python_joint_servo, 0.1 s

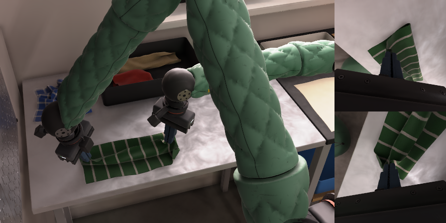R joints 96 -13 -89 91 -90 85 -41, 527 434 65, 8 11 -99, 56 82 13, 2. L joints 151 13 124 122 57 44 -40, 475 674 65, 28 -16 -95, 83 -45 32, 2. Torso joints 550. Camera -356 519 943, 75 -7 -66, -9 -100 0
right.servo_j([1.683, -0.221, -1.551, 1.594, -1.574, 1.476, -0.723])
right.gripper.move(0.002)
left.servo_j([2.634, 0.234, 2.169, 2.128, 0.994, 0.767, -0.707])
left.gripper.move(0.002)
torso.move(0.550)

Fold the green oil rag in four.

right.servo_j([1.676, -0.219, -1.554, 1.601, -1.579, 1.466, -0.733])
left.servo_j([2.649, 0.258, 2.173, 2.133, 1.000, 0.757, -0.746])
